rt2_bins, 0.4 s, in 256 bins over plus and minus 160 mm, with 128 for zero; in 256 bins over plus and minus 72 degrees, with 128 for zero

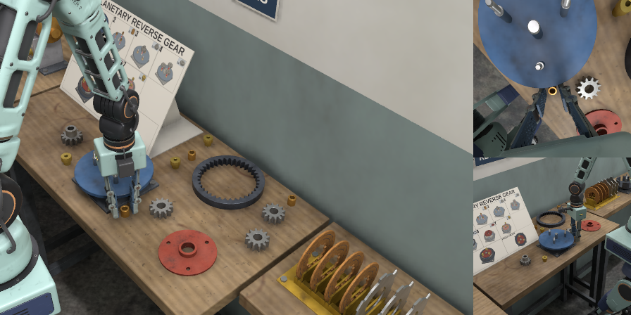R 329 133 30, 0 0 -100, 98 -19 0, 31. Base. Camera -28 -714 934, 48 61 -64, 82 -57 7

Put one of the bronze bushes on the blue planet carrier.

0 128 128 126 128 128 128 198 128 128 128
